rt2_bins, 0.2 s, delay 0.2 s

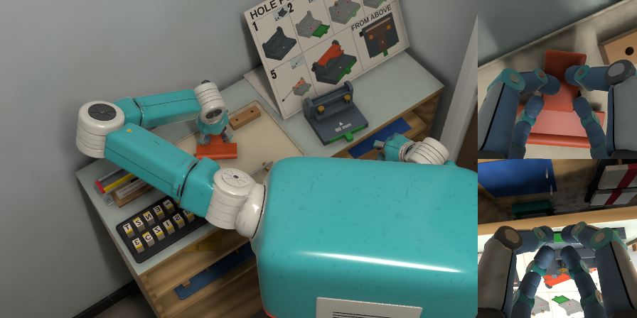R 384 -43 44, 57 39 -73, 9 85 52, 14, tips 0 -14 123, 14 0 124, 0 14 123, -13 0 123. L 417 403 38, 29 9 -95, 85 -49 22, 33, tips 0 18 119, 6 0 116, 0 -28 122, -31 0 123. Base. Camera -569 79 1415, 54 15 -83, 14 -99 -9

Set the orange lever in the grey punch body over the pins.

0 128 128 128 128 128 128 226 128 128 128 128 128 128 128 128 128 128 128 128 128 128 128 128 128 128 226 128 128 128 127 128 128 128 130 126 130 128 126 128 128 128
